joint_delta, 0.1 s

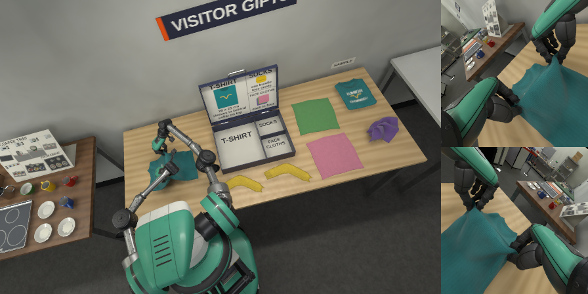R joints 85 25 -53 41 95 -92 -69, 633 -194 935, -7 1 -100, 12 99 0, 2, tips 16 35 125, 22 52 126, 3 53 125, -13 48 122, -27 49 109. L joints 99 -8 -91 77 -123 107 -57, 498 -124 935, 5 -5 -100, -74 -67 0, 3, tips 16 -35 125, 22 -52 126, 3 -54 125, -13 -48 122, -28 -49 109. Torso joints 221. Base. Camera -269 -167 2270, 44 -20 -87, -65 -75 -16

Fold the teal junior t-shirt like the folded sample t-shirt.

R502501501503500498503498t503534484i496480491m501492496r500499500l499501500 L502500502500502501499497t504465483i497520491m501506497r500500500l500499500 B500500500
